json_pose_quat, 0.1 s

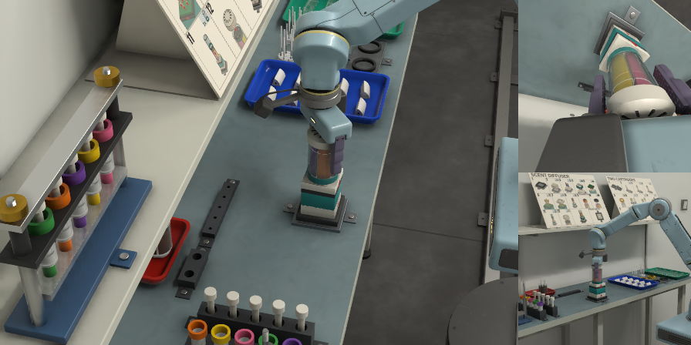R 503 267 131, -1 1 -100, -61 79 1, 63. Camera 310 1399 1001, 19 -75 -63, -97 -25 0
{"arm": {"position": [0.503, 0.267, 0.131], "rotation": [0.002, 0.323, -0.946, -0.007], "gripper": 0.063}}

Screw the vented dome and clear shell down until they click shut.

{"arm": {"position": [0.512, 0.276, 0.147], "rotation": [-0.001, 0.483, -0.876, -0.002], "gripper": 0.072}}
